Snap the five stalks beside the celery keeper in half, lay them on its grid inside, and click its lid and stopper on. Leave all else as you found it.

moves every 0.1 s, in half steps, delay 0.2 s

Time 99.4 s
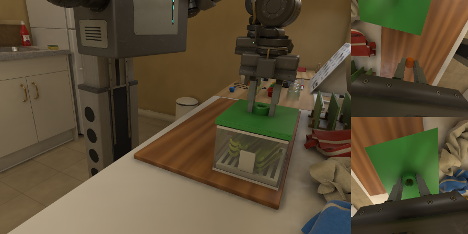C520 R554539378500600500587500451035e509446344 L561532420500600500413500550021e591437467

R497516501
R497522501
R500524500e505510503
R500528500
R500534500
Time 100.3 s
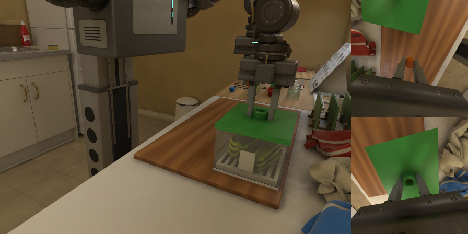C520 R554542378500600500587500451035e510448344 L560532420501600500413501550021e591438467

R498500499
hold
hold
hold
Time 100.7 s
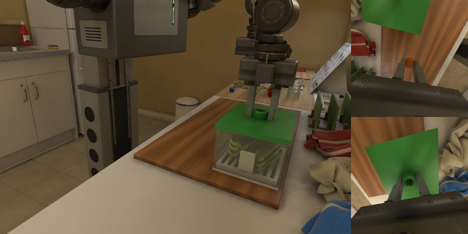C520 R554542378500600500587500451035e510447344 L561532420500600500413500550021e591438467

hold
R499502502502500501515
hold
hold
hold
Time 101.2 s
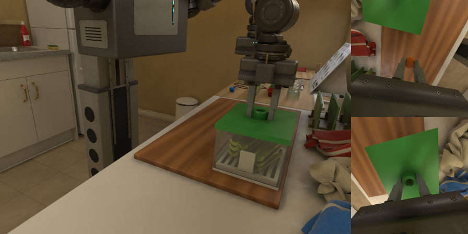C520 R554542378500600500587500451036e510447344 L561532420500600500413500550021e591438467

R501502498
hold
R501492498 L501496498
R501476498 L501490498
R495454492 L498480492
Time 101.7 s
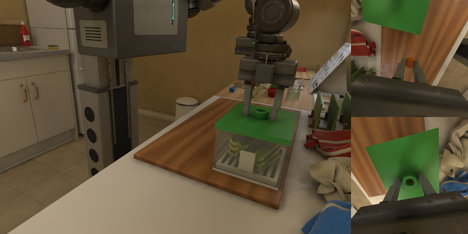C520 R554542378500600500587500451050e510447343 L561532420500600500413500550021e591438467

R482436483 L495470481
R465430465 L492468458
R449440445e436454460 L487474435
R436460427e424466451 L485484415
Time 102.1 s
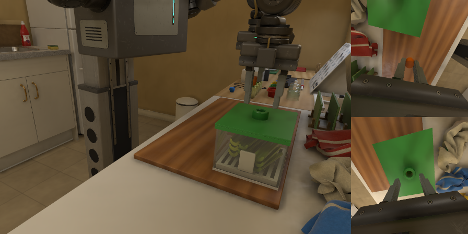C520 R552532375500600500587500451050e506442342 L561528417500600500413500550021e590435466

R429482419 L484492405
R426496417 L484498405
R426500417 L484500405
R430506422 L487508409
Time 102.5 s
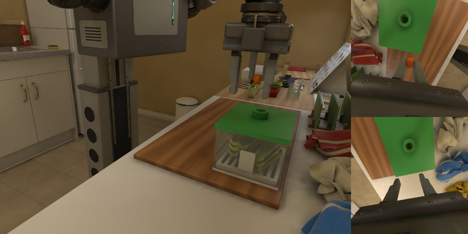C520 R539525361500600501587500451050e492436332 L558525401500600500413500550021e582434456

R433516428e426510461 L487522416e439522434
R447524444 L489532431
R463526460 L493534452
R483520478 L498528476
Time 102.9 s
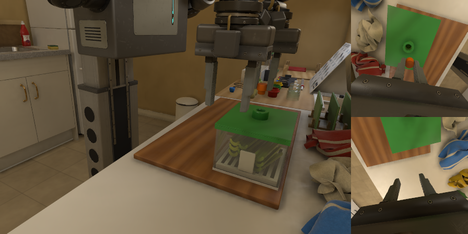C520 R524528344500600501587500451050e472438321 L555528381500600500413500550021e567439439

R492510493
L502504501
hold
hold
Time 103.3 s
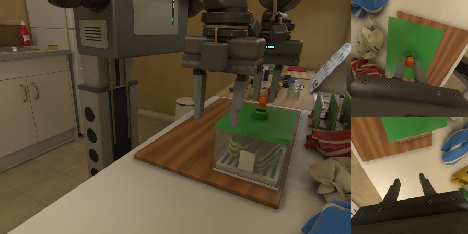C520 R522530341500600501587500451050e469440319 L554532378500600500413500550022e565442436

L498504499
L498510499
L499512502
L499512502
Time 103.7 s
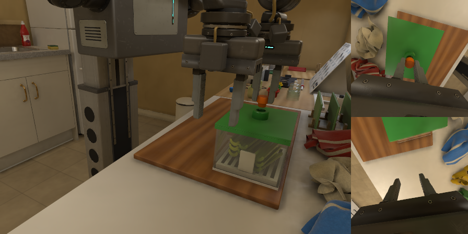C520 R522530341500600500587500451050e469440319 L554532378500600500413500550023e565442436

L500514500
L500518500
L500520500
L500526500
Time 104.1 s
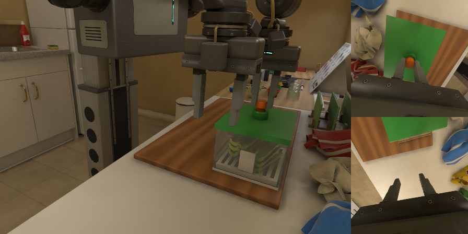C520 R522530341500600500587500451050e469440319 L554535378500600500413500550023e565444436

L500526500
L498528499
L498530499
R505502496 L500528500
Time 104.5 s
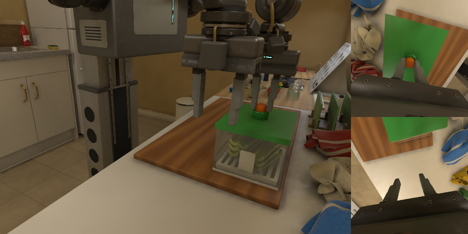C520 R521530342500600500587500451050e469440319 L554537378501600499413501549023e566446435

L500514500
L500500500
L500498500
hold
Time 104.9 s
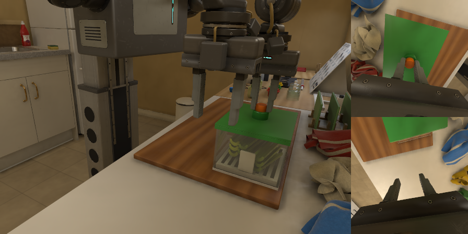C520 R522530342500600500587500451050e470440319 L554537378501600499413501549023e566446435

hold
L500496500
hold
L498496499500500500522
hold
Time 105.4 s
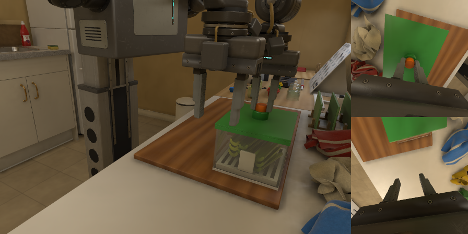C520 R522530341500600500587500451050e469440319 L554537378500600499413501550023e566446435

hold
hold
hold
hold
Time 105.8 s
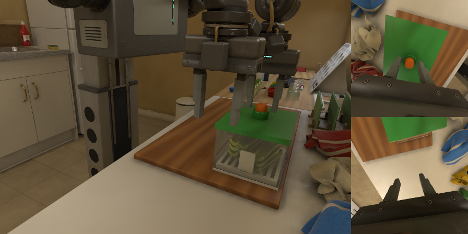C520 R522530341500600500587500451050e469440319 L554537378501600499413501550045e566446435

L499494509
L498480522
L498462538500500500525
L495446555e532452544
L494438569e535444555
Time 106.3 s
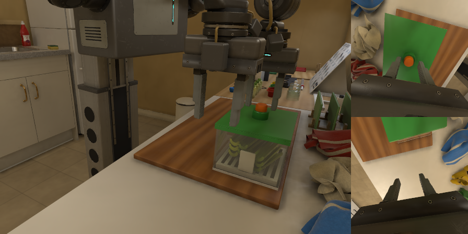C520 R522530341500600500587500451050e469440319 L554535379501600500413501549045e567444437

L493434575e536444561
L493448568e531458553
L495466553e523472539
L498486531e513488521
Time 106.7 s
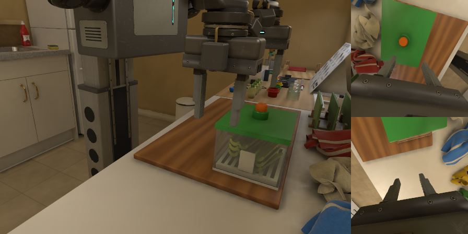C520 R522530341500600500587500451050e469440319 L553524392501600499413501549070e574434447

L499496513e507496509
Le502500501
hold
hold
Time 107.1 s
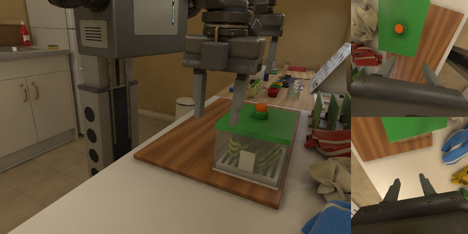C520 R522530341500600500587500451050e469440319 L552519399501600499413501550070e577431453

hold
hold
hold
hold
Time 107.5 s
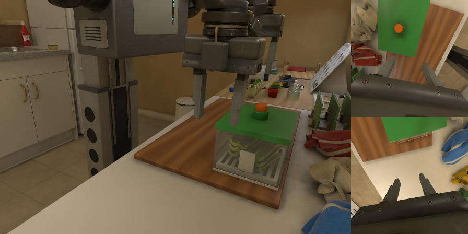C520 R522530341500600500587500451050e469440319 L552519399500600500413501550070e577431452

hold
hold
hold
hold
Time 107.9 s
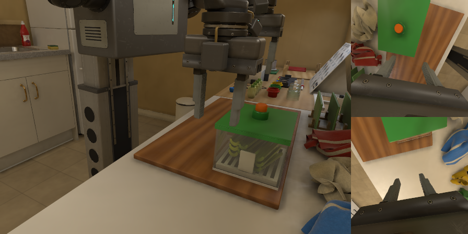C520 R522530341500600500587500451050e469440319 L552519399500600500413501550070e577431452

done
